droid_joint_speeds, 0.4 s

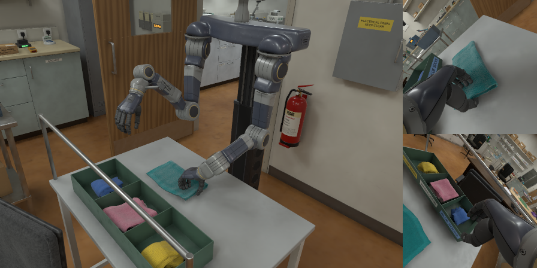R joints -25 29 27 106 5 -94 -25, 516 -121 243, 8 3 -100, 91 41 9, 43, tips 15 18 124, 21 76 125, 4 76 125, -12 76 121, -27 78 109. L joints -4 8 13 81 40 -94 -95, 394 122 17, 1 -9 -100, -5 99 -9, 41, tips 15 -19 124, 21 -74 125, 4 -75 125, -13 -76 121, -27 -77 109. Torso joints 677. Base. Camera 1071 847 794, -62 -63 -46, -73 69 4

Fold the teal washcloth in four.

[0.00, 0.00, 0.00, 0.00, 0.00, 0.00, 0.00, 0.55, 0.000, 0.000, 0.000, 0.000, 0.000, 0.000, 0.000, 0.000, 0.000, 0.000, 0.000, 0.000, 0.000, 0.000, 0.000, -0.02, 0.00, -0.01, 0.00, 0.00, 0.02, 0.02, 0.70, 0.000, -0.017, 0.000, 0.000, 0.016, 0.000, 0.000, 0.016, -0.001, 0.000, 0.019, 0.000, 0.000, 0.019, 0.000, -0.001, 0.000, 0.000, 0.000]
